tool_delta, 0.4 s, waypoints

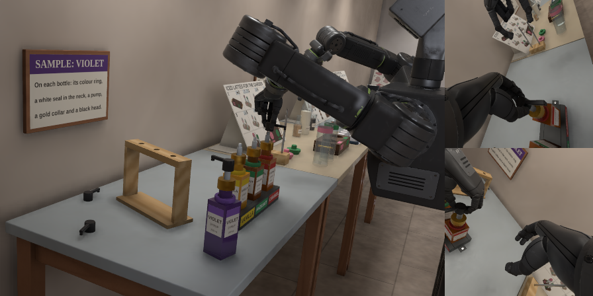R 223 159 1383, 0 100 0, -98 0 19, 46, tips 12 10 104, 20 69 105, 5 69 105, -9 33 55, -18 33 50. L 152 224 1234, 0 100 0, 25 0 -97, 16, tips 13 -24 105, 18 -53 106, 5 -51 105, -8 -36 47, -19 -35 43. Base. Camera 1249, 2 24 97, 100 -9 0

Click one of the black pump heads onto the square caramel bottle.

R501500500499500500501t500500500i500499500m500498500r500500500l500500499 L497500502500500512485t501472488i499519492m500510495r500500500l500500500 B500500500
